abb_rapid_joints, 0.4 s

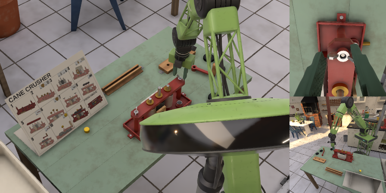R joints -4 41 110 1 30 39, 813 51 152, 0 0 -100, -59 -81 0, 40. Torso joints 716. Base. Camera -494 407 1499, 66 -10 -74, -14 -99 1
MoveAbsJ [-3.8,40.7,109.5,0.6,29.8,39.4], vmax, fine, tool0;
g_MoveTo 39.7;
Set_torso [716.1];
Set_base [0.0,0.0,0.0];

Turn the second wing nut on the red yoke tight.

MoveAbsJ [-6.5,40.1,111.0,0.0,29.4,35.6], vmax, fine, tool0;
g_MoveTo 39.9;
